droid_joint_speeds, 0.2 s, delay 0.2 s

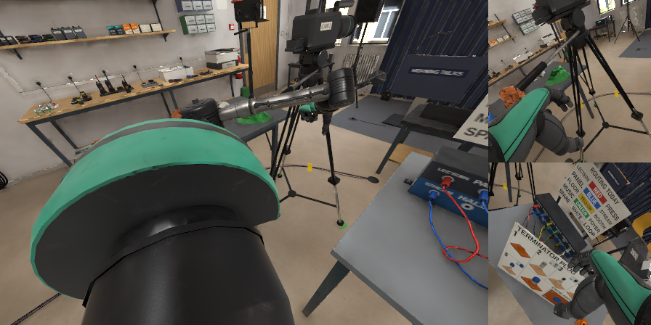R joints 140 33 -126 55 -46 82 158, 577 -250 388, -19 -13 -97, 77 60 -23, 71, tips 15 4 125, 21 90 125, 4 90 125, -13 91 122, -28 93 108. L joints 51 80 -38 116 36 -102 106, 479 481 202, 30 14 -94, -16 -97 -19, 59, tips 15 -10 125, 24 -84 125, 7 -84 126, -10 -40 66, -21 -39 60. Torso joints 273. Base. Head 69 37. Camera 72 81 479, 23 74 -63, 93 -36 -9

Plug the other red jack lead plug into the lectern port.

[0.16, 0.20, -0.03, 0.26, -0.06, 0.02, 0.06, 0.22, 0.000, 0.000, 0.000, 0.000, 0.000, 0.000, 0.000, 0.000, 0.000, 0.000, 0.000, 0.000, 0.000, 0.000, 0.000, 0.00, 0.00, 0.00, 0.00, 0.00, 0.01, 0.00, 0.32, 0.000, 0.000, 0.000, 0.000, 0.000, 0.000, 0.000, 0.000, 0.000, 0.000, 0.000, 0.000, 0.000, 0.000, 0.000, 0.000, 0.000, 0.000, 0.00, 0.00, 0.00]
